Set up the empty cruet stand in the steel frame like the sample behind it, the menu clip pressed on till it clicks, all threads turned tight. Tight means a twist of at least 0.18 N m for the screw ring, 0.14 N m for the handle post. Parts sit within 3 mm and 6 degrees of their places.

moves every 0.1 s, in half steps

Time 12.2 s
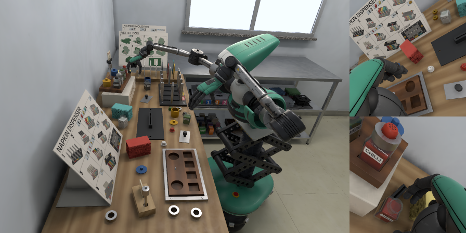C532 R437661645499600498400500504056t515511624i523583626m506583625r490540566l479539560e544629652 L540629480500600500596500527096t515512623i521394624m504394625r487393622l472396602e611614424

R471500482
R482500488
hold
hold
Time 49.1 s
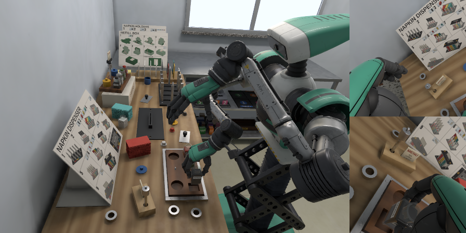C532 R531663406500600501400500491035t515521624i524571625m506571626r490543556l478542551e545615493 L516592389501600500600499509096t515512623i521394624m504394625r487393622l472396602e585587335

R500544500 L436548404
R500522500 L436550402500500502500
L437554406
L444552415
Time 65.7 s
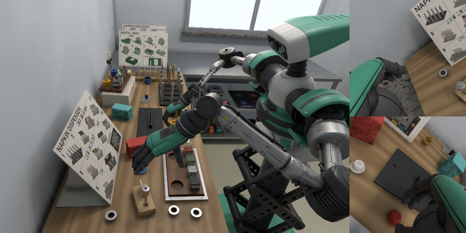C532 R508673505500600500400500492033t515523624i524571626m506570625r490540566l479539560e582602574 L498611361500600500600500509096t515512623i521394624m504394625r487393622l472396602e593595330

R498528498t500503500i500497500m500497500
R498536500t500505500i500494500m500495500
R500532500t500505500m500495500
R500522500t500504500i500494500m500495500
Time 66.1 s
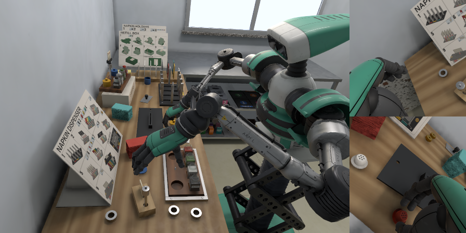C532 R507679505500600500400500492024t515527624i524566626m506566625r490540566l479539560e581604573 L498611361500600500600500509096t515512623i521394624m504394625r487393622l472396602e593595330

Rt500504500i500494500m500495500
Rt500504500i500494500m500495500
Rt500501500i500494500m500499500
Rt500499500i500494500
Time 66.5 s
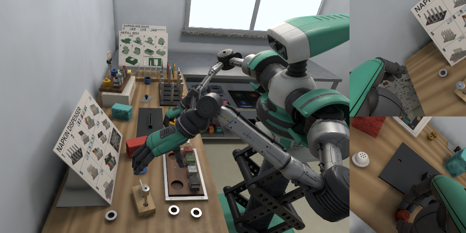C532 R507680505500600500400500492017t515529625i524559626m506563626r490540566l479539560e580604573 L498611361500600500600500509096t515512623i521394624m504394625r487393622l472396602e593595330

Rt500502499i500497499m500498499
Rt500508499i499497499m500496499r500500499l500500499
Rt501514497i499497498m500495498r500500497l500500497
Rt501512497
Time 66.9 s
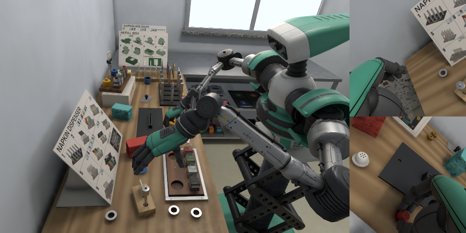C532 R507680505500600500400500492015t515530625i524558626m507562626r490540565l479539558e580604573 L498611361500600500600500509096t515512623i521394624m504394625r487393622l472396602e593595330

Ri499496498m499494497r500500497l501500497
R500498500m499493497r500500497
R502484498r500500497l501500498
R503466492500502500500t502510497m500492497r500500497l500500498
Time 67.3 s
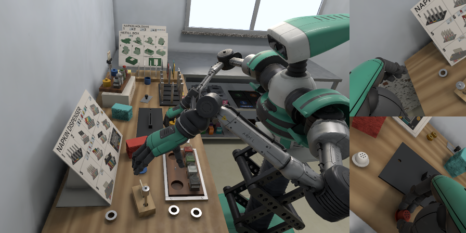C532 R508679505500600500400500492015t515530624i524558625m506563626r490540561l479539555e581604573 L498611361500600500600500509096t515512623i521394624m504394625r487393622l472396602e593595330

R514452466500508502500r500500497l500500498
R525446434500512500500i499495499l500500498e463496481
R535446404500516500500t502512497i499494498r500501498l500501498e436502462
R539446388500522500500t501513497m500491496r500501498e415510441
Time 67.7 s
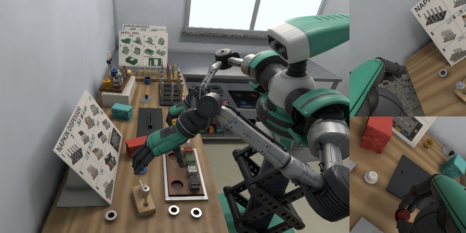C532 R512669493499600500400499500015t515530624i524558625m506562626r490540558l479540553e574603569 L498611361500600500600500509096t515512623i521394624m504394625r487393622l472396602e593595330

R542448381500524500500l500501499e404518420
R544450379500524500500r500501499l500501499e400516401
R544454381500522498500t502513496e406516386
R543460387500520498500e419514378
